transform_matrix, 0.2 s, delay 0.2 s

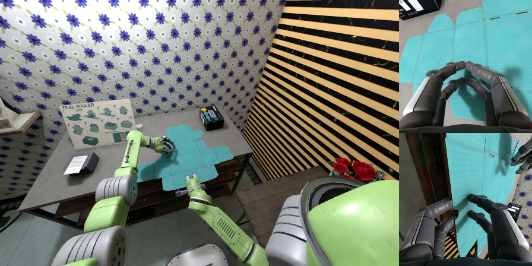R 460 -74 809, 72 0 -69, 69 0 72, 11, tips 18 -15 145, 18 11 147, -18 11 146, -18 -9 146. L 701 -2 840, 19 -67 -72, -97 0 -26, 0, tips 18 6 146, 18 -7 146, -18 -6 146, -18 7 146. Base. Camera 111 -23 1528, 69 -20 -70, -28 -96 0
right matrix: 0.001 0.692 0.721 0.460 1.000 -0.002 0.000 -0.074 0.002 0.721 -0.692 0.809; gripper: 0.011; thumb: 0.018 -0.015 0.145; index: 0.018 0.011 0.147; middle: -0.018 0.011 0.146; ring: -0.018 -0.009 0.146
left matrix: -0.173 -0.967 0.189 0.701 -0.742 0.002 -0.670 -0.002 0.648 -0.256 -0.718 0.840; gripper: 0.000; thumb: 0.018 0.006 0.146; index: 0.018 -0.007 0.146; middle: -0.018 -0.006 0.146; ring: -0.018 0.007 0.146
base: 0.000 0.000 0.000

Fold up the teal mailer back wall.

right matrix: 0.002 0.707 0.707 0.443 1.000 -0.001 -0.002 -0.074 -0.001 0.707 -0.707 0.805; gripper: 0.000; thumb: 0.018 -0.009 0.143; index: 0.018 -0.007 0.138; middle: -0.018 -0.005 0.139; ring: -0.018 0.006 0.139
left matrix: -0.172 -0.967 0.189 0.701 -0.742 0.001 -0.670 -0.002 0.648 -0.256 -0.718 0.836; gripper: 0.001; thumb: 0.018 0.003 0.145; index: 0.018 -0.003 0.145; middle: -0.018 -0.003 0.145; ring: -0.018 0.003 0.145
